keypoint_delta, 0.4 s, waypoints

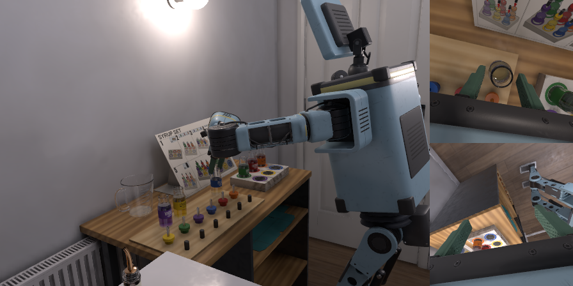R 569 375 1737, -18 97 -17, 69 0 -73, 110. L -23 484 1402, -26 94 20, 57 -1 82, 55. Base. Camera 1470, -1 26 97, 100 5 0

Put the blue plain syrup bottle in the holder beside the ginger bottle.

R500500500 L501505501498501498498500498
